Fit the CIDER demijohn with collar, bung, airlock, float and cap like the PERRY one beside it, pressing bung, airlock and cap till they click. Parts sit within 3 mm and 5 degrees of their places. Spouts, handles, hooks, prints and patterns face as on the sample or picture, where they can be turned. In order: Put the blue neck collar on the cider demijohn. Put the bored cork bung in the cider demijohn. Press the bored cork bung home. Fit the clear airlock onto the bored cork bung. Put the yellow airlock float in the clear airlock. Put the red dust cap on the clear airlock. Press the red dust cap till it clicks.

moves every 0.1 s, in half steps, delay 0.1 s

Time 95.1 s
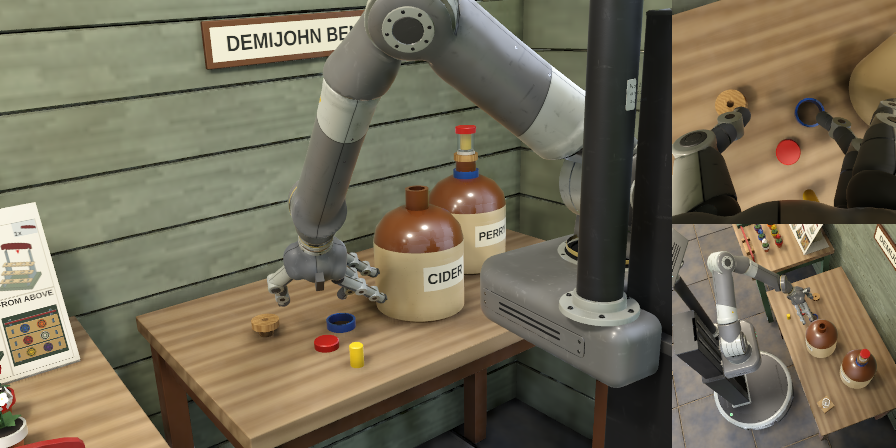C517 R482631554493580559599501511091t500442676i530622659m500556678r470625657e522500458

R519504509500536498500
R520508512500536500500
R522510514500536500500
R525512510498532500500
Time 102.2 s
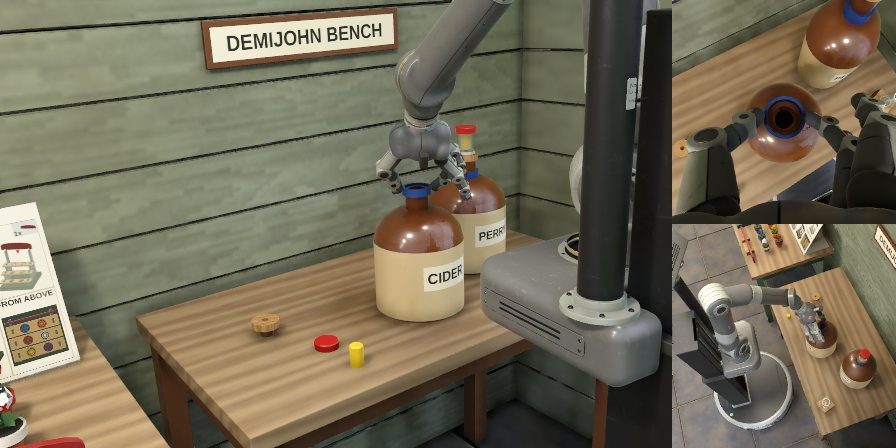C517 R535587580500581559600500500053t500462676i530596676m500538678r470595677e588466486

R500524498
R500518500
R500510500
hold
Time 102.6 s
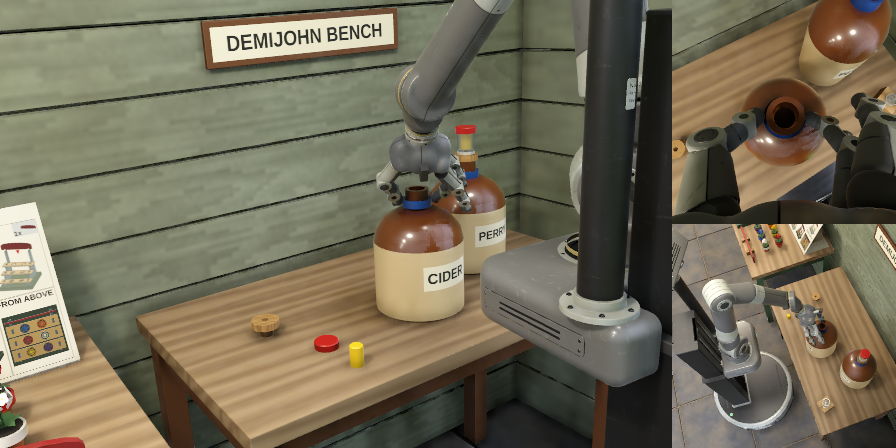C517 R535592580500581559600500500053t500462676i530596676m500538678r470595677e583467488

hold
hold
R500502500t500508498m500488498
R500506500t500503500m500496500
Rt500499500m500501500
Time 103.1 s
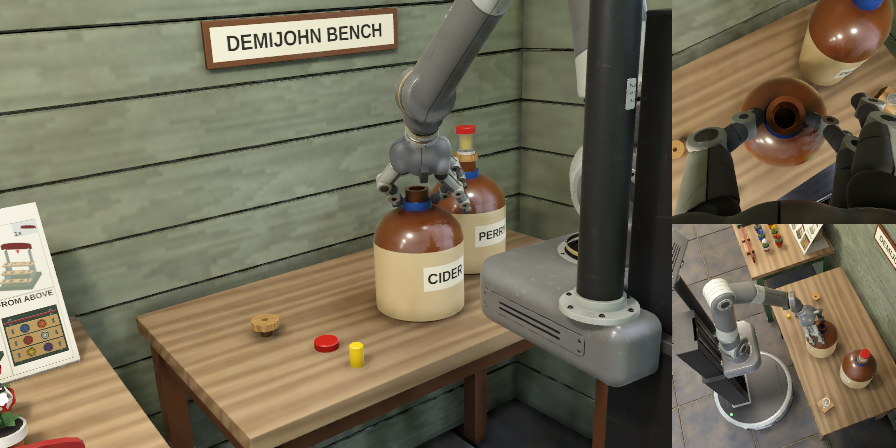C517 R535593580500581559600500500053t500462676i530596676m500538678r470595677e583467488

Rt500498500m500502500
Rt500496500m500503500
Rt500495500m500504500
Rt500487500i500514493m500511500r500515492
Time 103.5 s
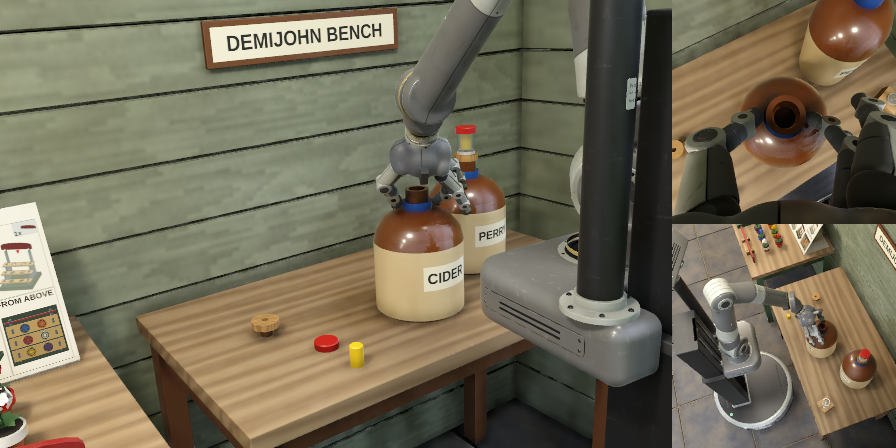C517 R535593580500581559600500501058t500460676i530596676m500541678r470595677e582467488

Rt500485500i500520488m500512500r500520488
Rt500488500i500520488r500521487
Ri500516489r500516489
R498494500i500511492r500511491
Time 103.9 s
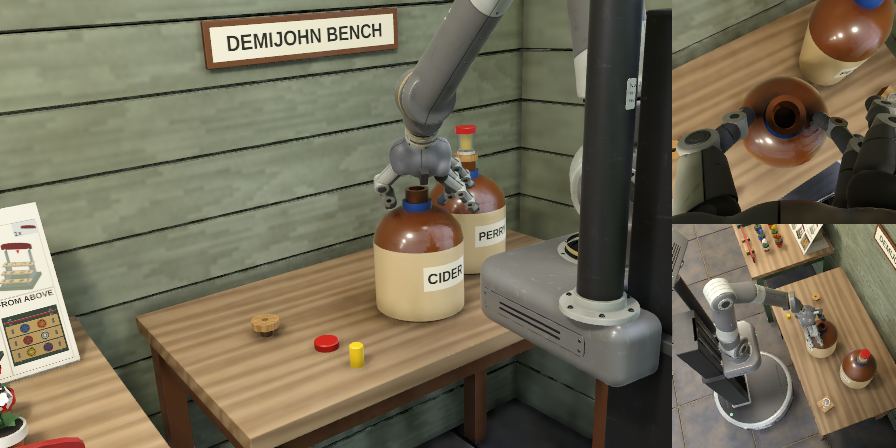C517 R535593580500581559600500500082t500446676i530613666m500552678r470612667e582467488

R494480497r500507494
R484468487i500503497
R464460471500498500500
R446464458502496500500i500503498
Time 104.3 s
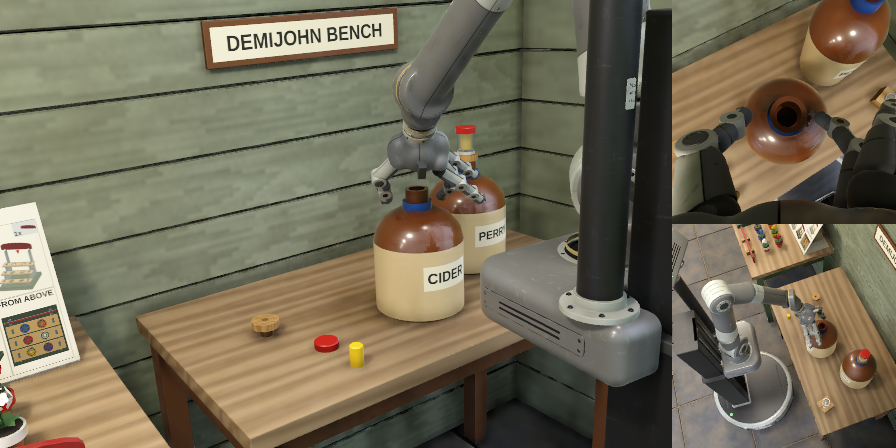C517 R533589578500581559600500500086t500444676i530623659m500554678r470624658e585466487

R429478451502492500500i500504496
R419496451502490500500i500503497
R414518457502490500500i500501499
R413536463500488500500
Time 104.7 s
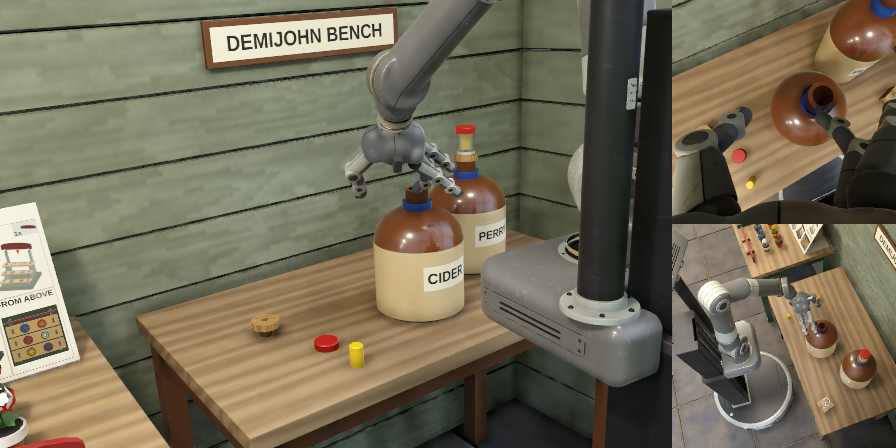C517 R518584568496580560600500506087t500444676i530625657m500555678r470624657e585466485

R414546471502488500500e415516497
R419552476502486500500e412520493
R421556478502486502500
R422558484502486502500
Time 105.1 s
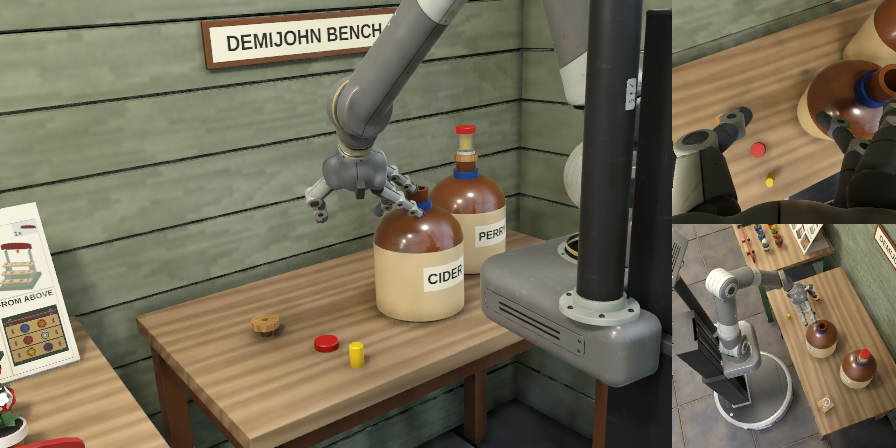C517 R499594561492579560599499515087t500444676i530625657m500554678r470624657e567470485

R421560486502486502500
R422562484502486502500
R424564485502486502500
R425564489502488500500
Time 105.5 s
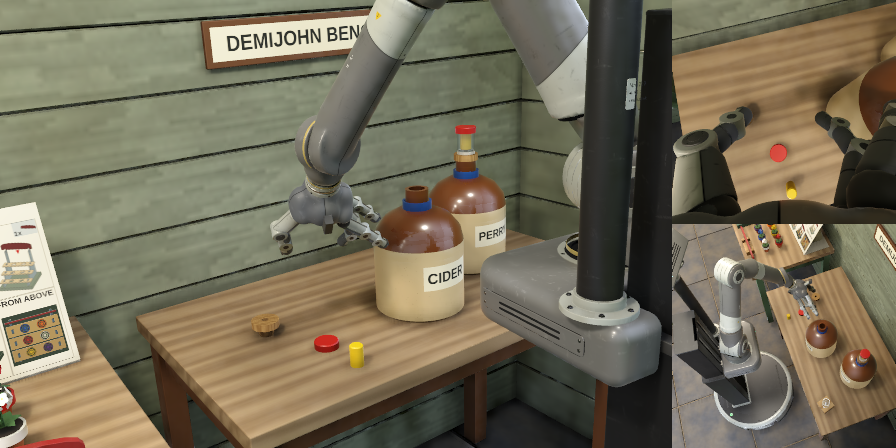C517 R482607558485578560597500524087t500444676i530625657m500554678r470624657e547478484

R424564491502488500500
R426562491502490502500e426558481
R435556491502492502500e436556481
R446548495502494502500
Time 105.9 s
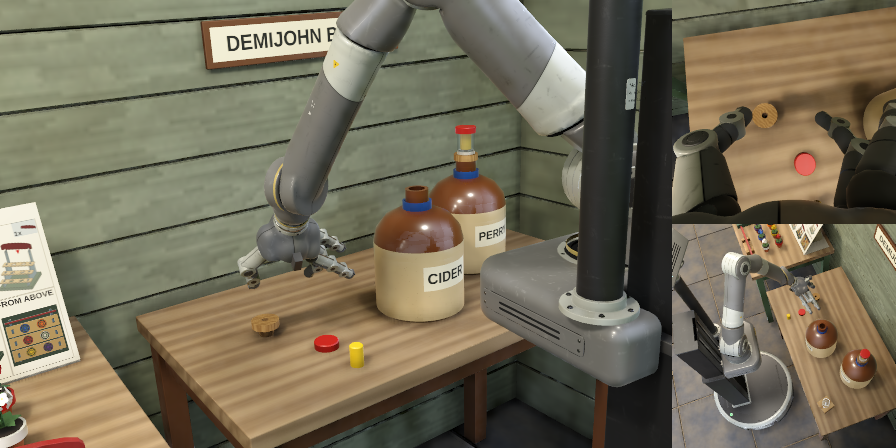C517 R465622555480578560595499532087t500444676i530625657m500554678r470624657e529490482

R464536500
R478522500
hold
R498502500
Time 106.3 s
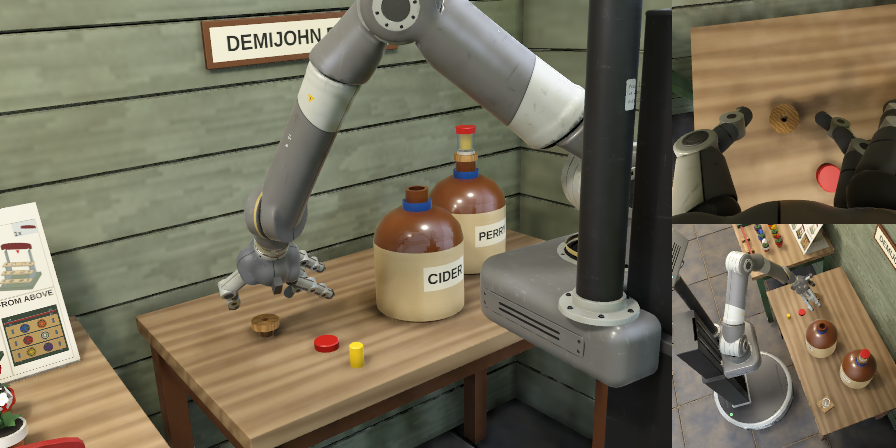C517 R456630555478577560594500534087t500444676i530625657m500554678r470624657e521498481

hold
hold
R511500494500498500500
R518500489
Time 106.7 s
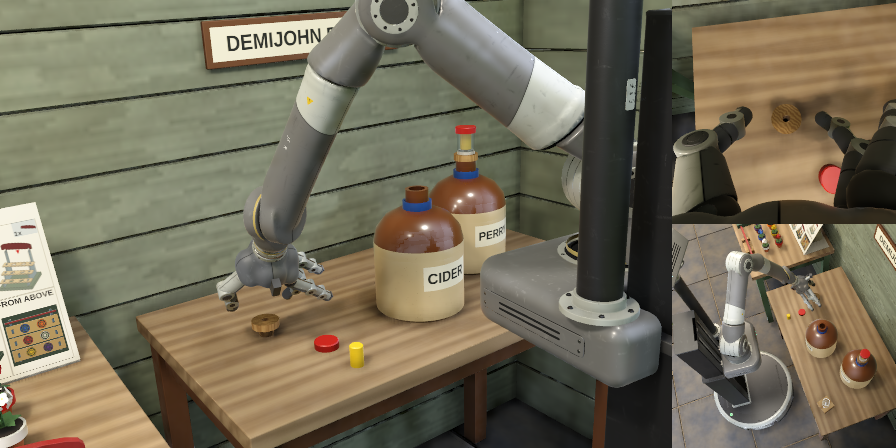C517 R456631554478577560594500534087t500444676i530625657m500554678r470624657e521498480

R512498490
hold
hold
hold
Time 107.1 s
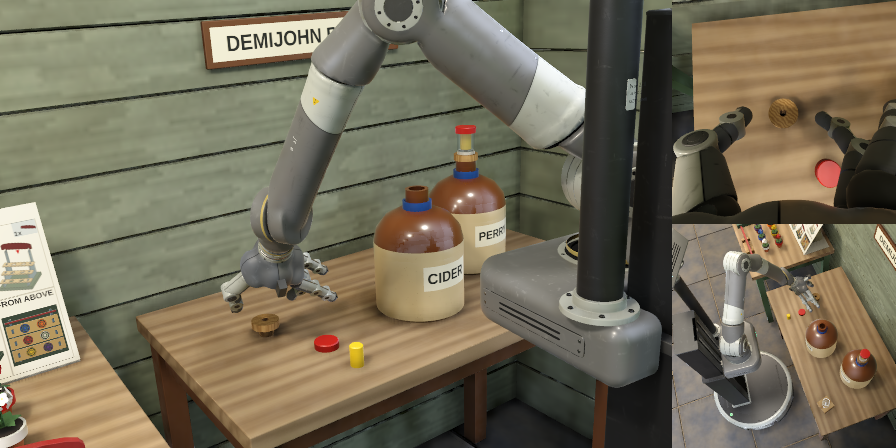C517 R458631553477577560594500535087t500444676i530625657m500554678r470624657e522497478

R499508504t500504500m500496500
R499518506t500505500m500495500
R499528508m500495500
R497534508t500505500m500495500
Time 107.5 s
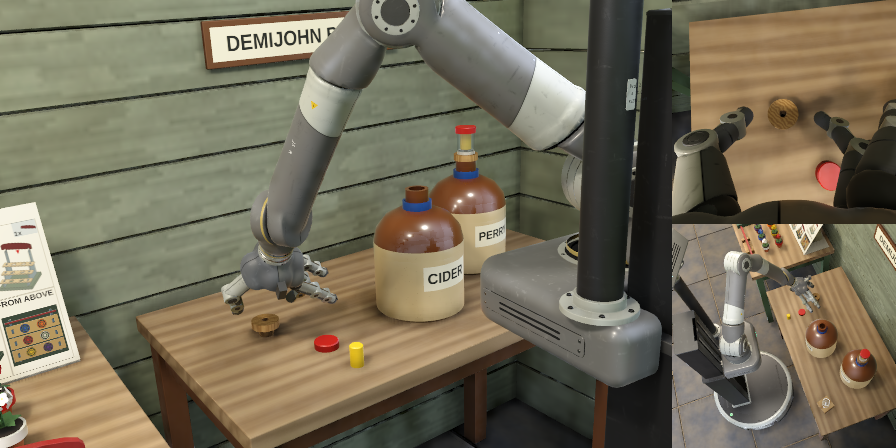C517 R458633553478577560594500535082t500446676i530625657m500552678r470624657e520499478

R496540510t500504500m500495500
R496538511t500505500m500495500
R497530508t500505500m500495500
R499520504t500505500m500495500
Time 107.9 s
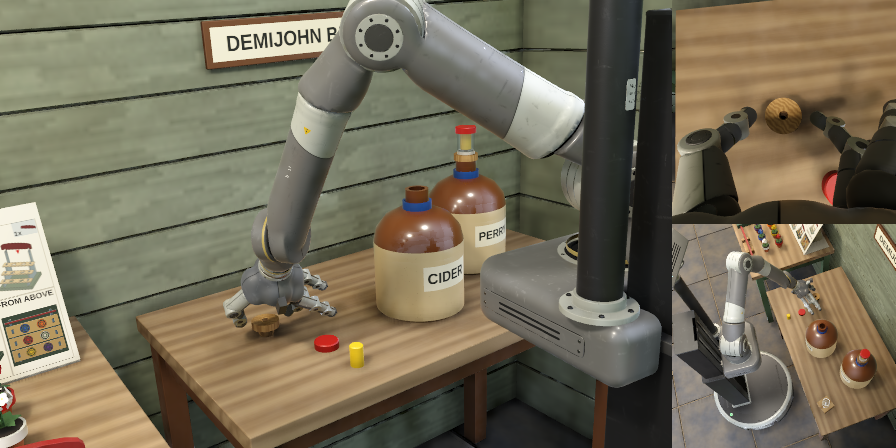C517 R457641555478577560594500535072t500451676i530625657m500546678r470624657e514506477

Rt500505500m500495500
R500502500t500505500m500495500
R500500500t500505500m500495500
Rt500505500m500495500
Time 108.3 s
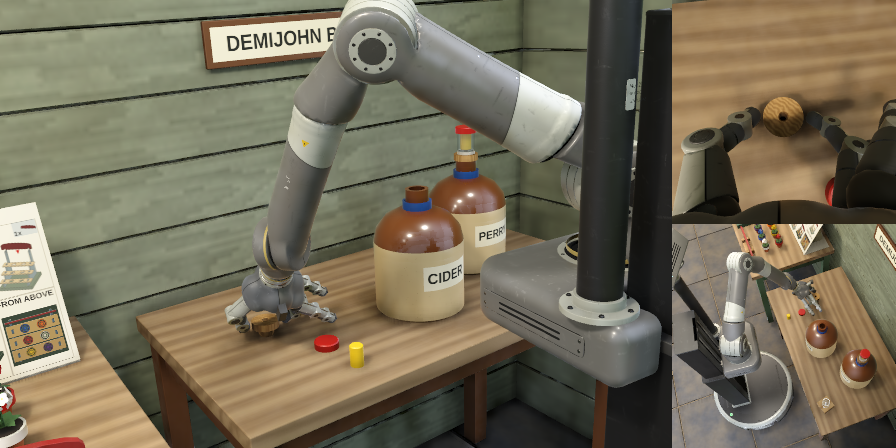C517 R457644556478577560594500535061t500456676i530625657m500541678r470624657e513509476

Rt500505500m500495500
Rt500506500m500495500
Rt500506500m500494500
Rt500503499i500499501m500495499
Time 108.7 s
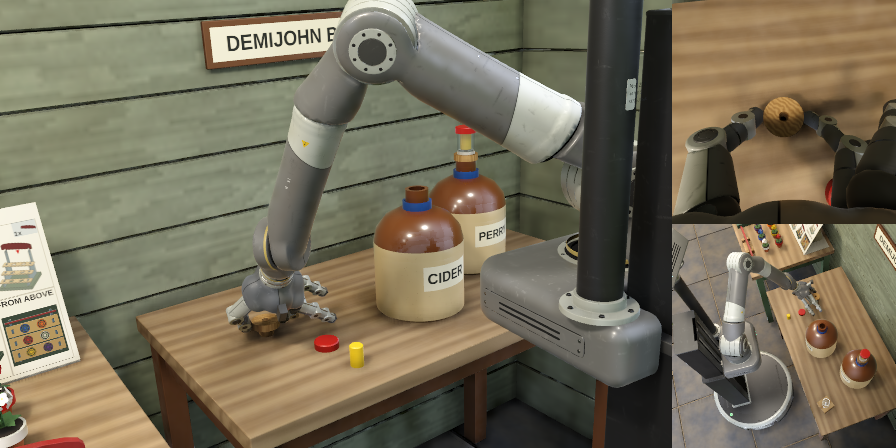C517 R457644556478577560594500535052t500461676i530625657m500536678r470624657e513509476

R500498500t500507498i500495504m500487497r500496504
R504484501t500518495i500493506m500471490r500493506
R512466502t500530489i500492506m500455480r500493506
R530450503500502500500t500535487i500492506m500449475r500492506
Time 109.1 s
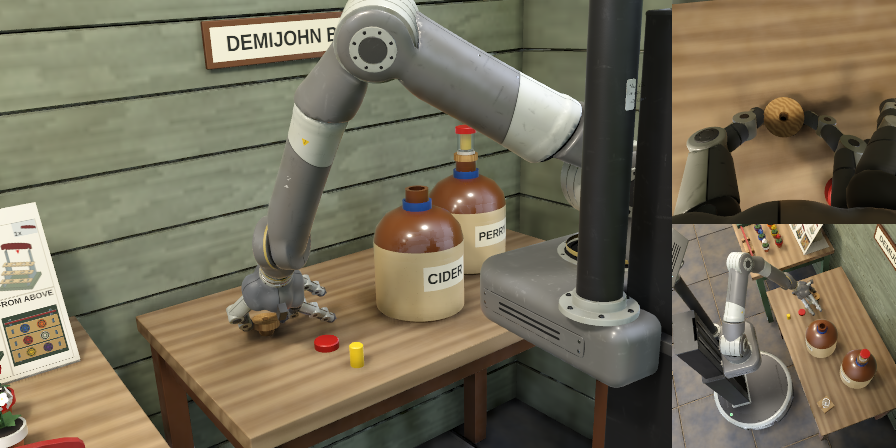C517 R457642556478577560594500535049t500463676i530621660m500534678r470621660e514508476

R546436506500506500500t500536487i500492506m500448475r500492506
R559426508500508500500t500534487i500492505r500492506
R569420510498510500500i500492505r500492505
R573418511498512500500i500492505r500492505
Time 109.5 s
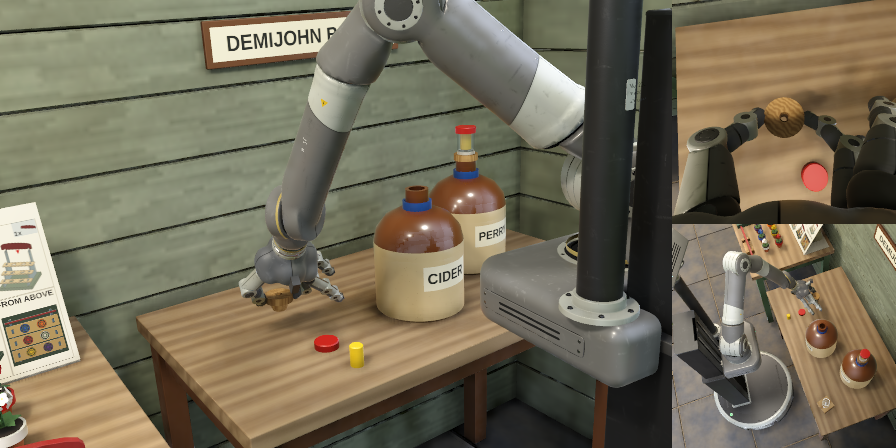C517 R466629557479577561595500532047t500464675i530611667m500534678r470612667e524495478

R574416509500514498500i500492505
R572418504500516498500i500492505r500494504
R574420505500516498500i500492504r500495503
R579426512500516498500
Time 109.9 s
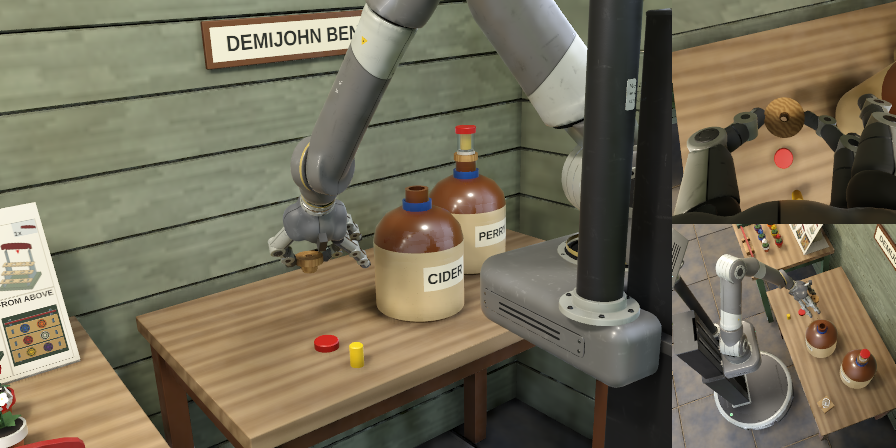C517 R482610559485577562597501523046t500464675i530602673m500534678r470604672e544479482

R582430518500516498500r500499500
R585434523500516498500i500497501m500448474
R587436527500516500500r500499500
R588438530500514500500r500497501
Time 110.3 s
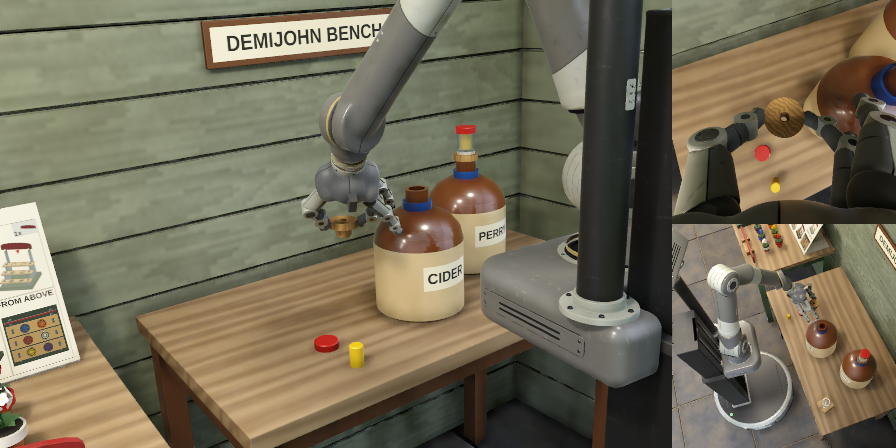C517 R500595562492577563599500512046t500464675i530596676m500534678r470600674e565470484

R586438531500512498500
R580442530500512498500r500496501
R570448528500510498500
R555462524
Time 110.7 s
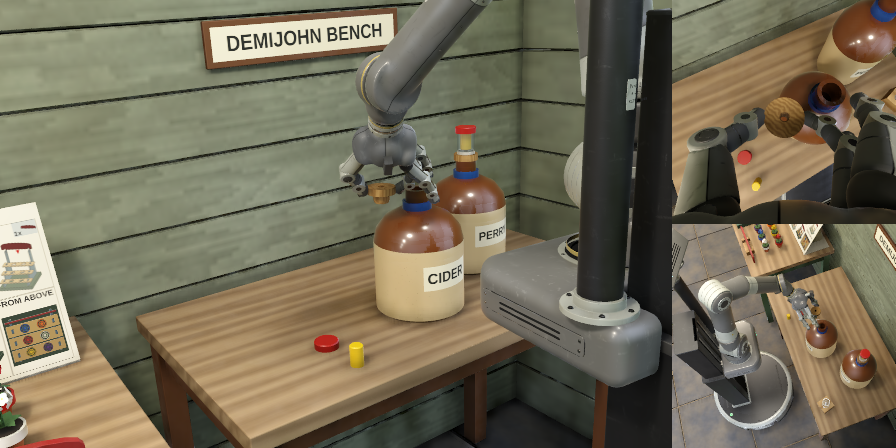C517 R519581568498577563600501503046t500464675i530594676m500534678r470597675e587466485

R536478516
R517490509
hold
R500500502
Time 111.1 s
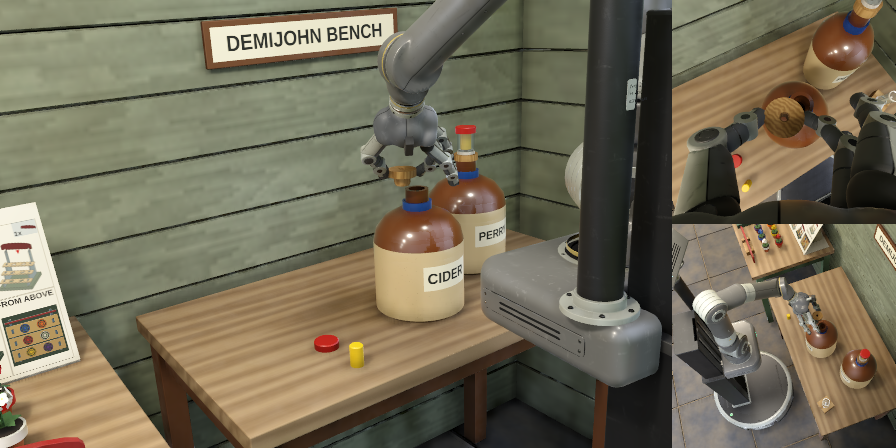C517 R528576571499577563600500501046t500464675i530594676m500534678r470595676e597466484

hold
R502500500
R507500493
R514500488
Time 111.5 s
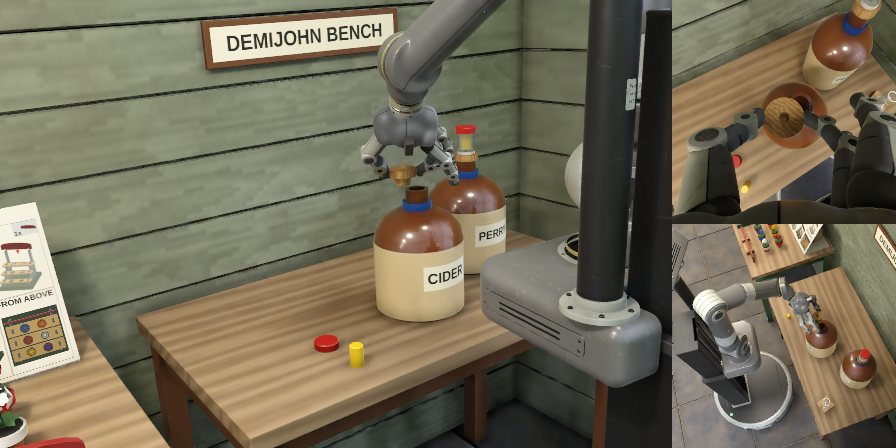C517 R528576572500577564600500501046t500464675i530594676m500534678r470595676e597466484

R512498490
hold
hold
hold
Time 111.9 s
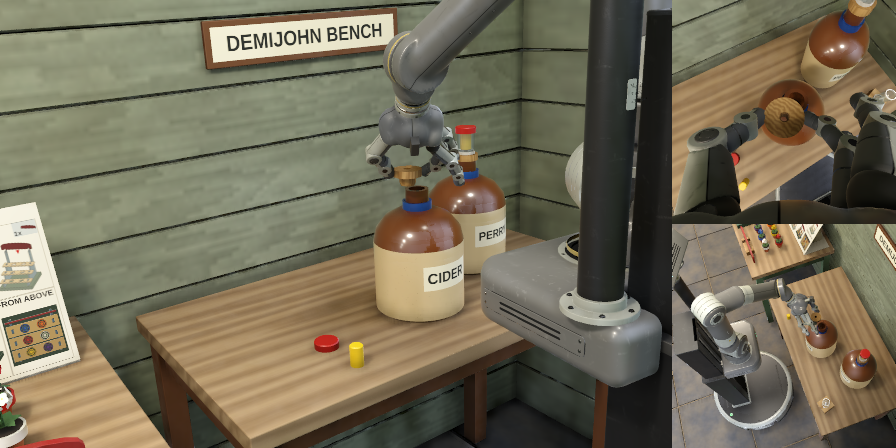C517 R530576570500577564600500501046t500464675i530594676m500534678r470595676e600466483

R508500514e503500509
R515502529
R518504536
R518504534
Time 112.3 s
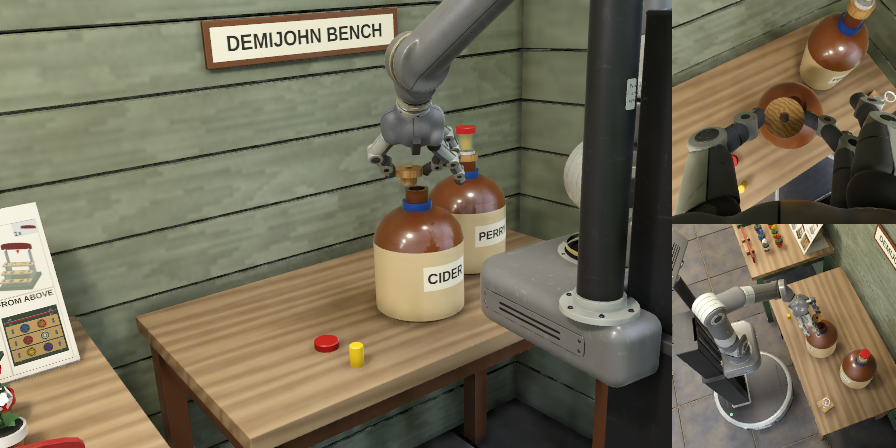C517 R531576573500577564600500501046t500464675i530594676m500534678r470595676e600466485

R516506527
R511510520
R506510511
R503510505
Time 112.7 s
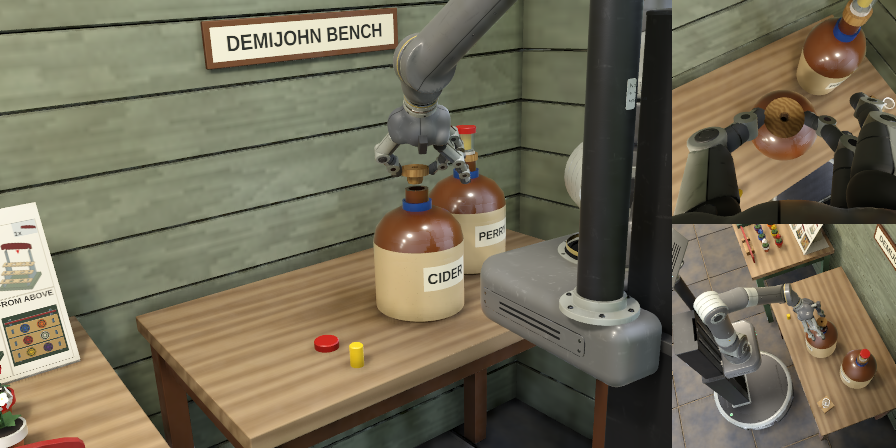C517 R535577579500577563600500501046t500464675i530594676m500534678r470595676e597466485

R502512500
R502514500
R500516500
R500518500
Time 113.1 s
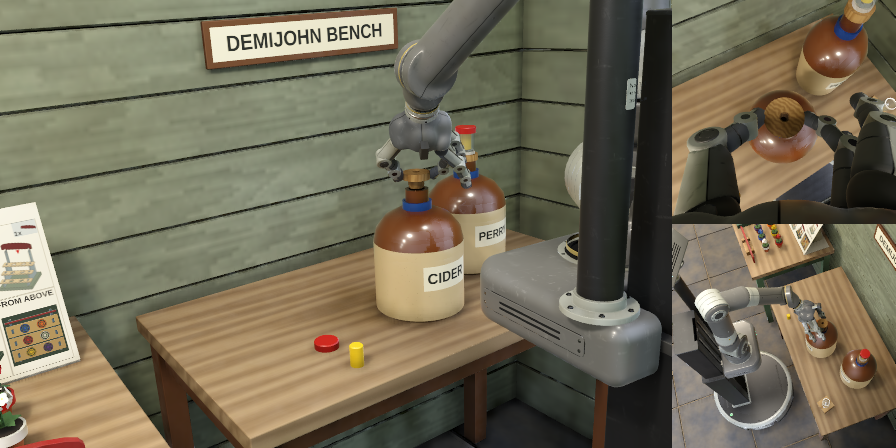C517 R535580580500577564600500501046t500464675i530594676m500534678r470595676e595466485

R500518500
R500518498
R500520500
R500516500
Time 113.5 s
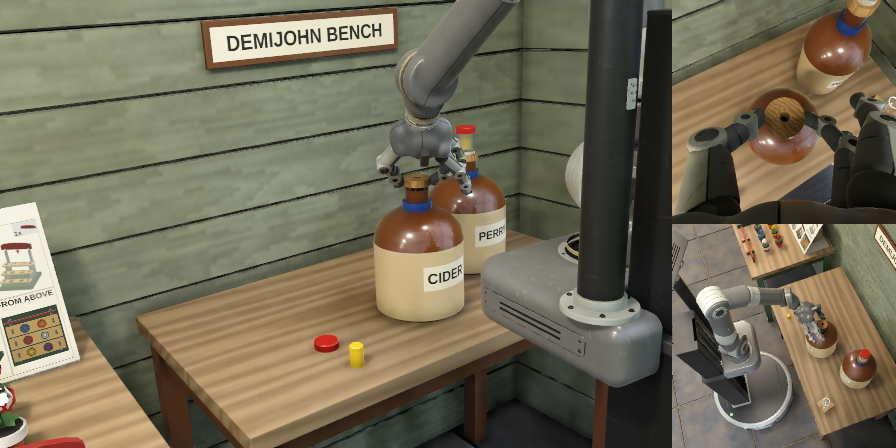C517 R535583580500577564600500501046t500465675i530594676m500534678r470595676e592466486

R500518498
R500520500
hold
hold
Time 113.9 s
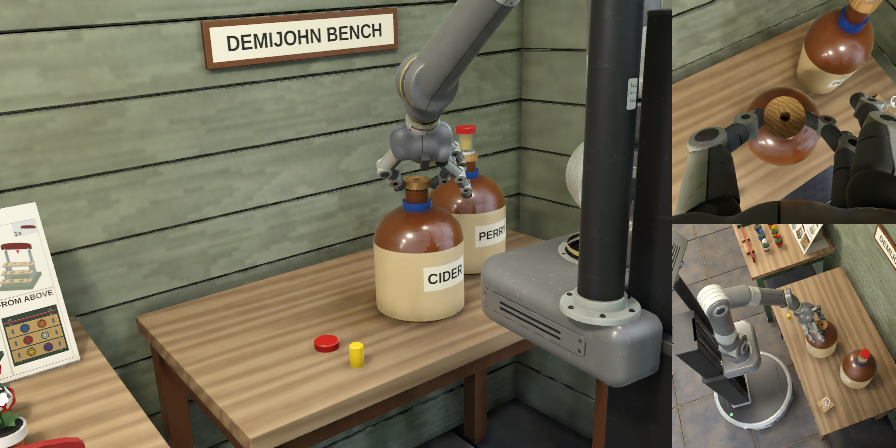C517 R535585580500577564600500501046t500465675i530594676m500534677r470595676e590466486

hold
R498506500t500526492m500459484
R498502500t500509498m500485497
R500500500t500499500m500500501
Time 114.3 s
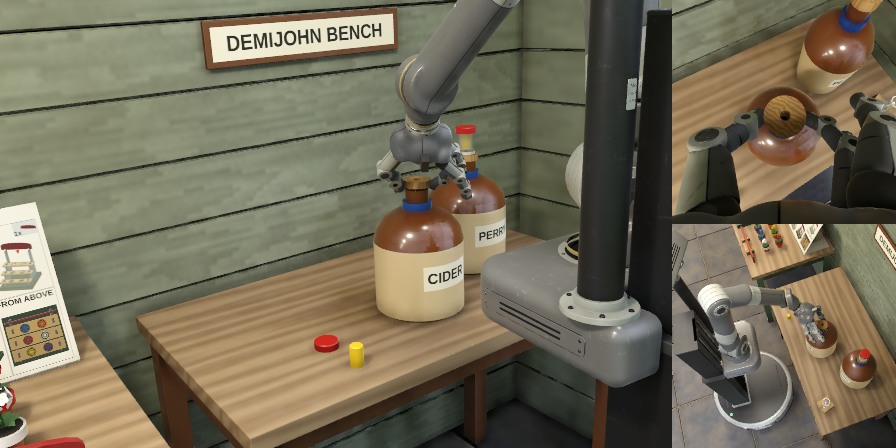C517 R535585580500577564600500501046t500465675i530594676m500534677r470595676e590466486

R500496500t500498500m500501500
R504482501t500497500m500502500
R508470499t500496500m500503500
R525466498t500493500i500514493m500506499r500513493
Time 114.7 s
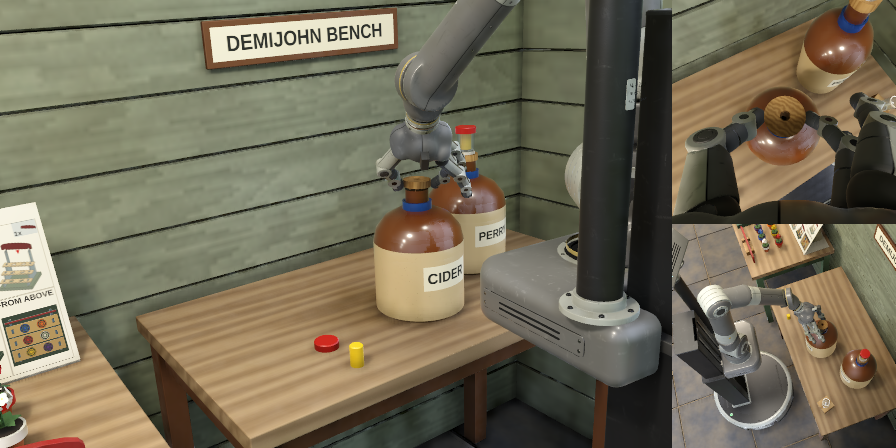C517 R535584580500577564600500501051t500462675i530594676m500537678r470595676e592466486

R537470498t500492501i500517491m500505500r500520489
R545482498t500494501i500517490
R543494497t500497501i500516489r500517489
R531506499t500501500i500514490r500511491
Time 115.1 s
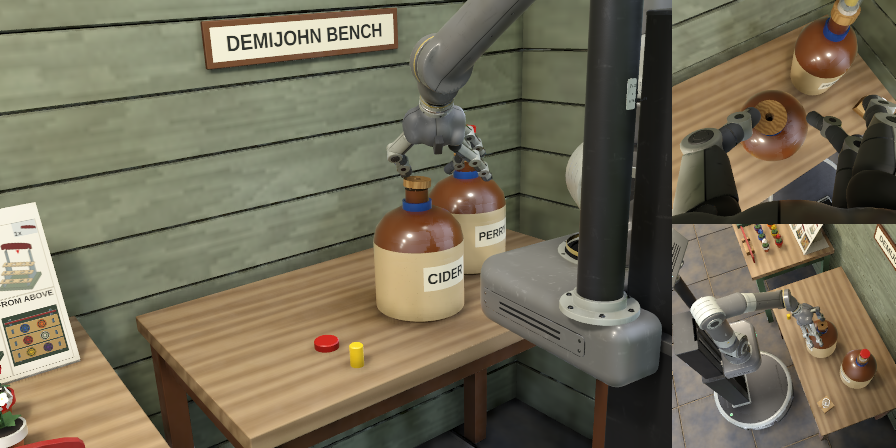C517 R543577579499577564600500501064t500455676i530609668m500542678r470612667e605467484

R520514499i500511492r500508493
R508518499r500503497
R507524497r500503497
R505530497i500501498r500503497
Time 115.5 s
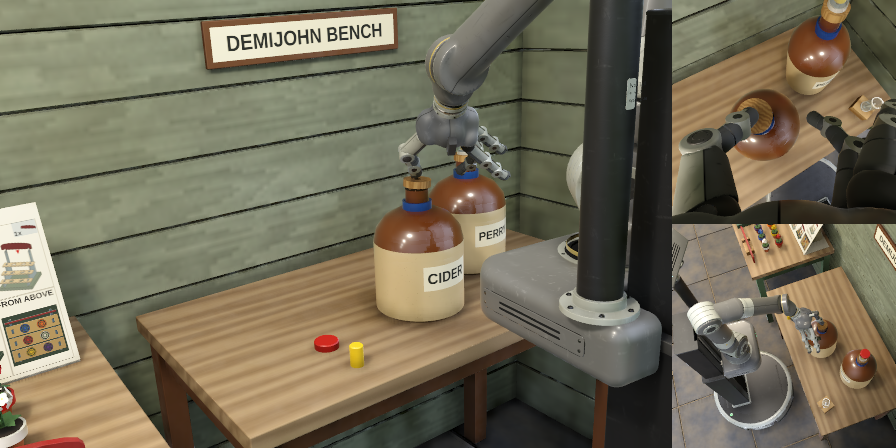C517 R547578579498577564600501501067t500452676i530623658m500542678r470619662e608467483

R505534497t500506500i500502498r500503497
R507538497i500503497r500503497
R507544497t500507501i500505496r500507494
R507544497t500508501r500507494
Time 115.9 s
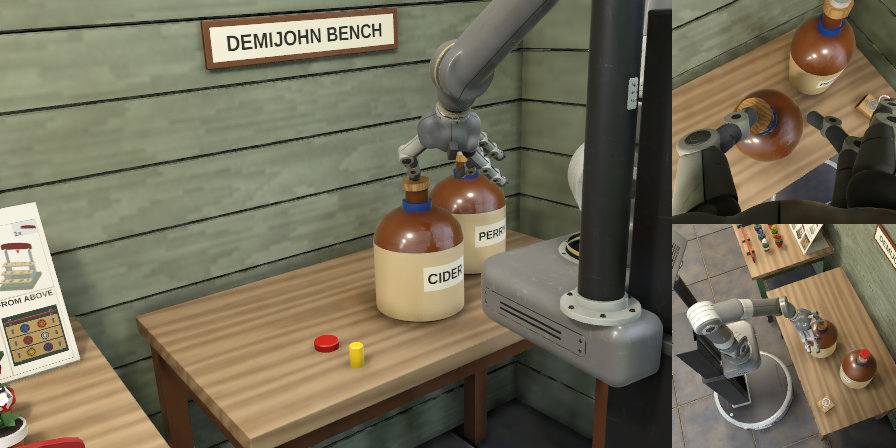C517 R546580578495576565600506501067t500452675i530622660m500542678r470618663e608467482

R507546497i500502498r500508493
Rt500509501r500503497
R506540499
R506526501t500510502
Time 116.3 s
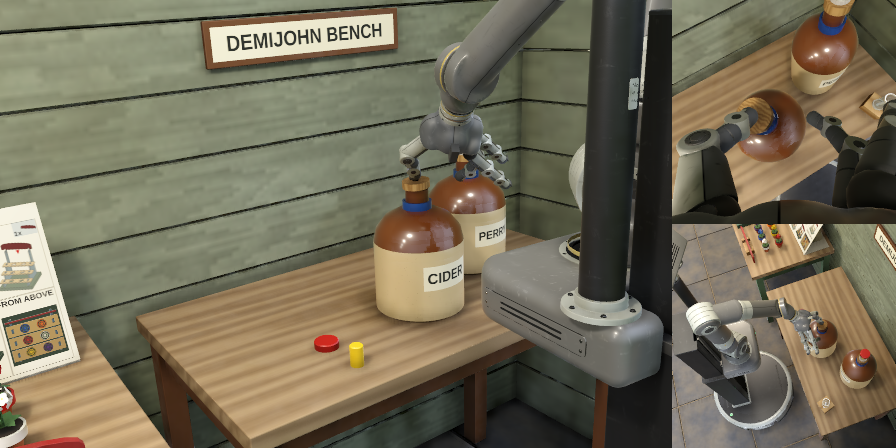C517 R546580578493575566600510500067t500452675i530625657m500542678r470625657e609467482

R508508503t500510502
R508494503t500511501e488498510
R505486505t500512500e496498510
R502488502t500507499
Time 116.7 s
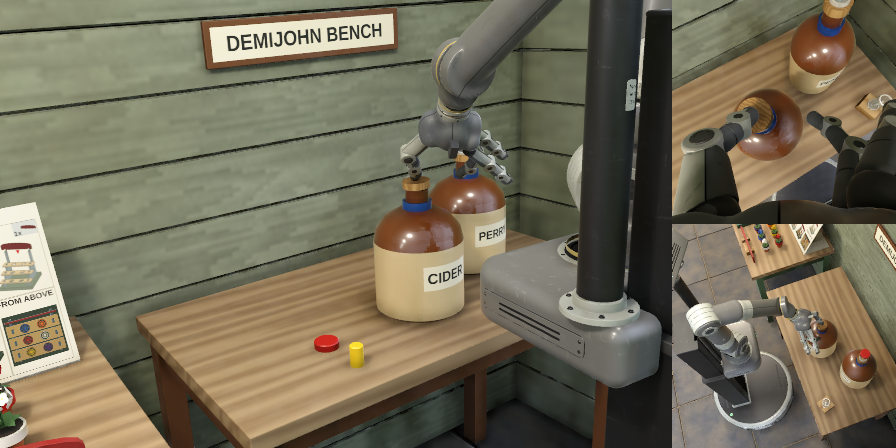C517 R547579578496577564600505501064t500455677i530624657m500542678r470625657e611468482

R498492500t500497499
Rt500494499
hold
R500502500t500496500
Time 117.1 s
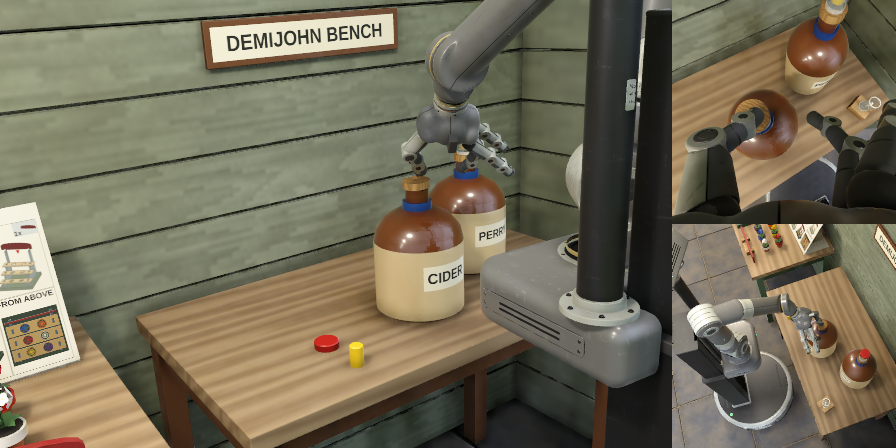C517 R547577579499577564600500501060t500459676i530624657m500542678r470625657e610468483

R500508500
R500514500
R500518500
R500518498
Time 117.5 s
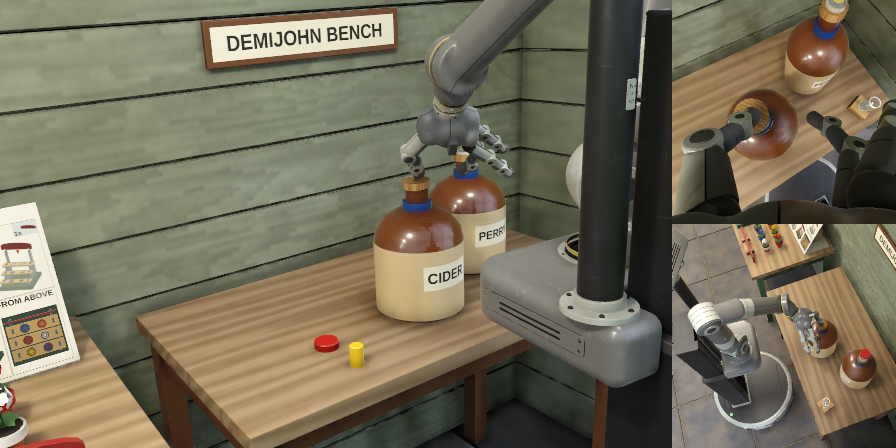C517 R547579579500577564600500501063t500456676i530624657m500542678r470625657e609467483

R501522496
R501530496
R503538494
R501538494t500497501
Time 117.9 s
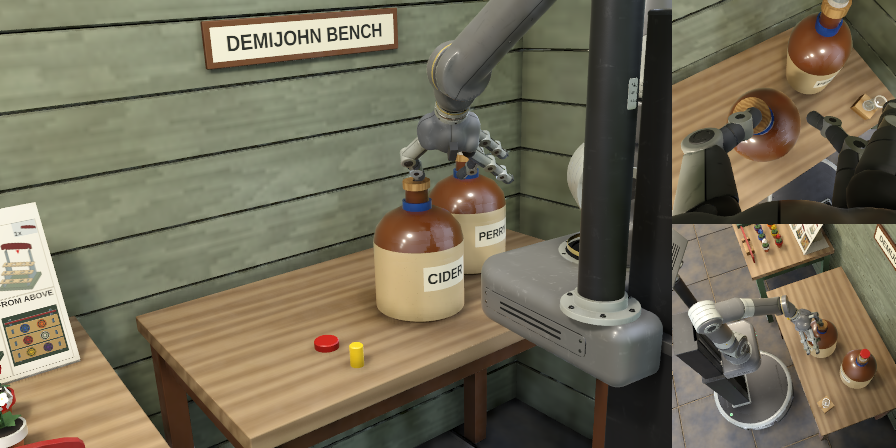C517 R547581579498576565600503500062t500457675i530624657m500542678r470625657e607467483

R503538492
R501540492
Rt500496502
R501534494t500495502
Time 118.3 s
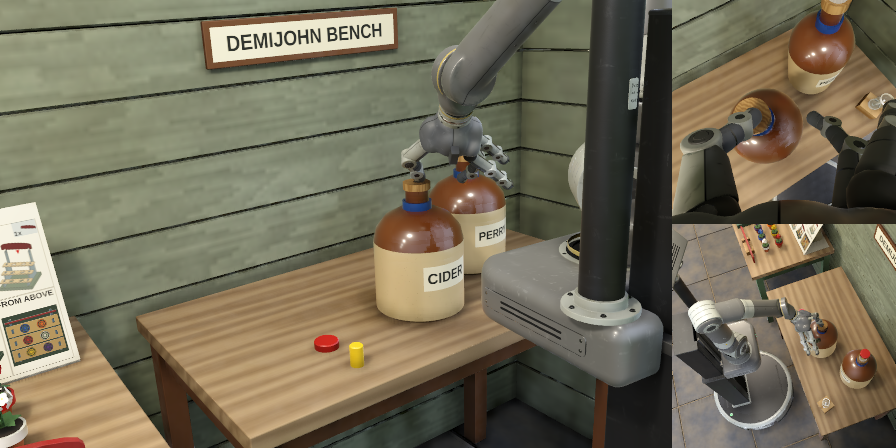C517 R547582579495576565600507499061t500457675i530624657m500542678r470625657e607467483

R501516496
R500496500t500494502
R498482500t500495502
R498474500
